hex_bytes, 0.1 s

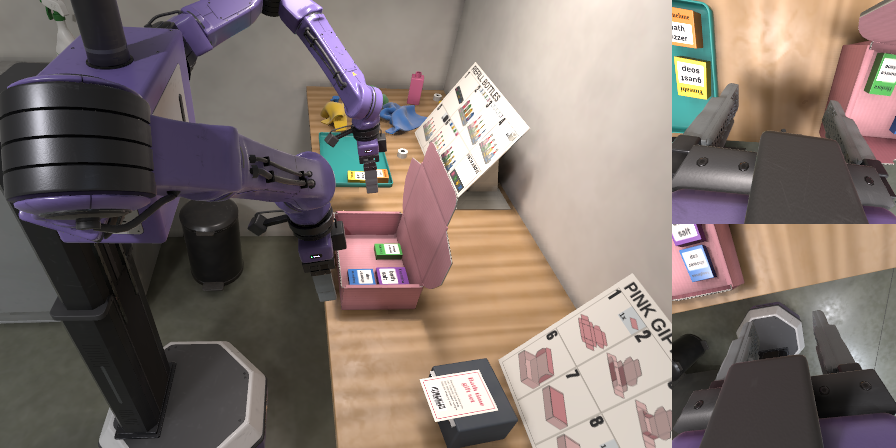R 24 576 508, 22 98 2, 7 0 -100, 60. L 138 663 944, 20 98 0, 2 -1 -100, 94. Base. Camera 1632, 5 66 75, 100 -7 0

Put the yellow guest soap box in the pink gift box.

8008008008008008005C37D277D8067B7804978000800800800
